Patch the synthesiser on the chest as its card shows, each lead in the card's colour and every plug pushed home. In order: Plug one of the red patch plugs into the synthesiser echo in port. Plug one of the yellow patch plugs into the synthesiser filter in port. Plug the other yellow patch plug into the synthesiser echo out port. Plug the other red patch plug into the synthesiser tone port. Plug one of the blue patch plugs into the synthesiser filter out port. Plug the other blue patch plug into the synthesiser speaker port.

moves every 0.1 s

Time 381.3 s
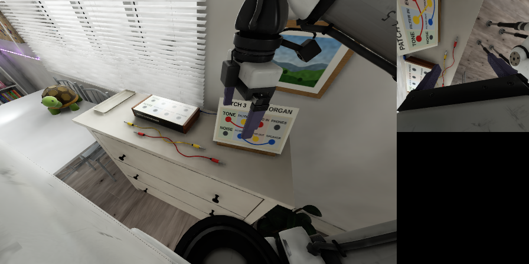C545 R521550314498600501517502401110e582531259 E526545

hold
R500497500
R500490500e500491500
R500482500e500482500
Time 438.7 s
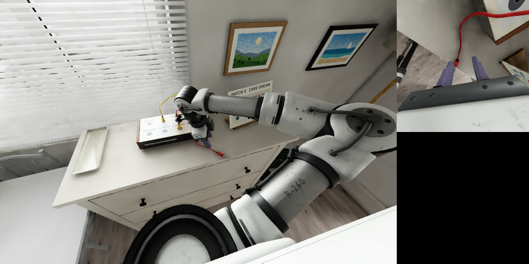C546 R512612344537593506511489599042e566544292 E485547

R510504493494498481500
R509504494494499481500
R509504495494499482500
R508504495494499484500
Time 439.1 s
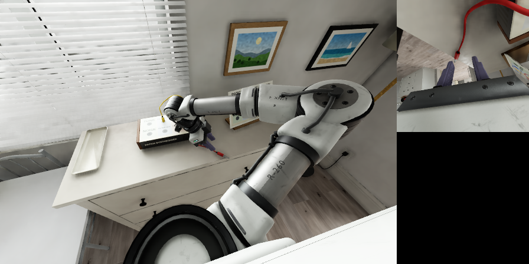C546 R515614342560580500507495600042e557539301 E485547

R507506496494500486500
R504508497496500490500
R503509498498500494500
R502506499
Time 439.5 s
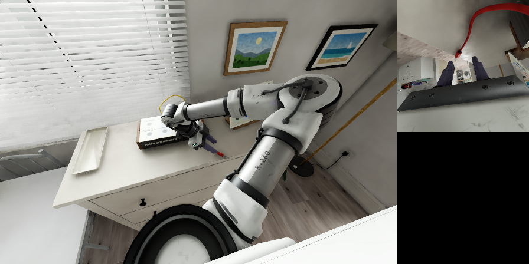C546 R517617340570571496507499600042e551539308 E485547

hold
hold
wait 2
R505503497499501500496
R510505495499502500500
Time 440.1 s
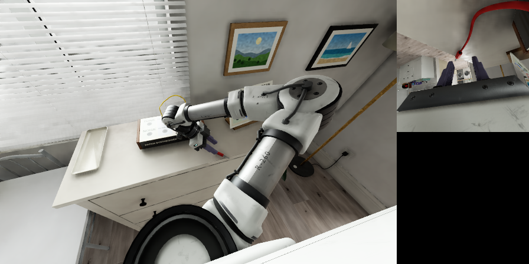C546 R519618340570571495508500600042e552539308 E485547

R513508494500505500500
R513511494500508500500
R509513495499508500500
R505512497499506500500
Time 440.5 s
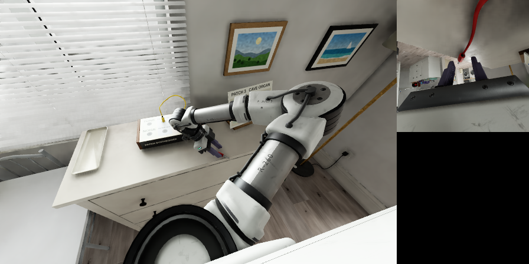C546 R523623338569571487517501599038e554542306 E485547

R503510499
R501508500
R500505500500501500500
hold
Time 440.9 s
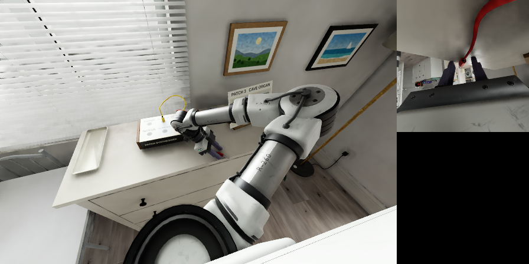C546 R524625337569571486520501598038e555544308 E485547

R500501500500500500500
R500501500500499500462
hold
hold
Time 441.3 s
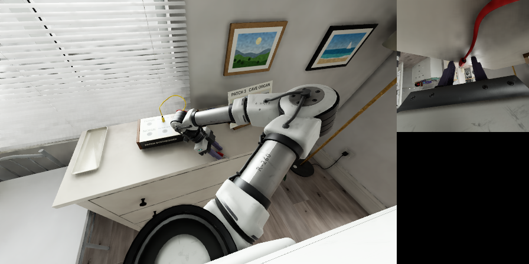C546 R524625337570571486519500598038e554544308 E485547

hold
hold
hold
hold
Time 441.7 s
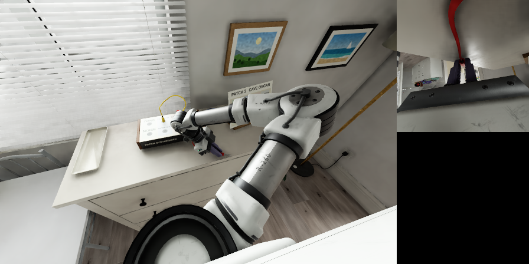C546 R524625338570571487519500598012e554544308 E485547

hold
hold
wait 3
R500493502502495502500e504498493
R500486505504489504500
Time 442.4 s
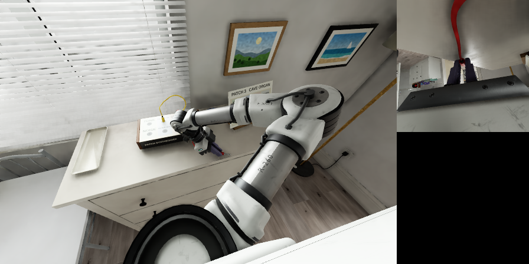C546 R523623338569572491514499599012e555543306 E485547

R500483509507482505500
R499485511509476506500e520494471
R498486514509473507500e528505466
R498486516509471507500e533517462
